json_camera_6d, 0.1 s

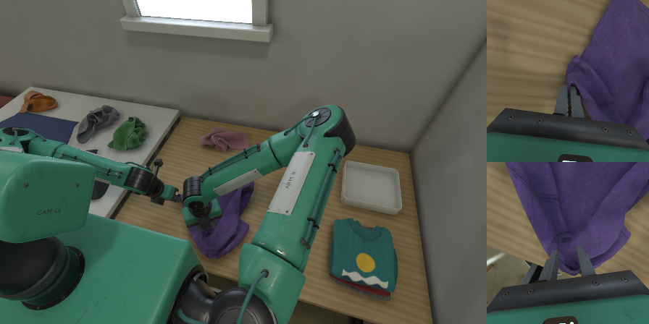R -122 218 857, 3 64 76, 95 -26 18, 33. L -259 142 983, 33 40 85, 91 11 -40, 3. Base. Camera 871, -5 -64 -77
{"right": {"position": [-0.122, 0.218, 0.857], "rotation": [-0.316, -0.719, 0.619, 0.948, -0.261, 0.181], "gripper": 0.033}, "left": {"position": [-0.259, 0.142, 0.983], "rotation": [0.252, -0.909, 0.331, 0.909, 0.105, -0.403], "gripper": 0.003}, "base": [0.000, 0.000, 0.000]}

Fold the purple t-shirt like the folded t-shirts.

{"right": {"position": [-0.135, 0.216, 0.869], "rotation": [-0.351, -0.707, 0.614, 0.935, -0.304, 0.185], "gripper": 0.033}, "left": {"position": [-0.259, 0.142, 0.983], "rotation": [0.252, -0.909, 0.331, 0.909, 0.105, -0.403], "gripper": 0.000}, "base": [0.000, 0.000, 0.000]}
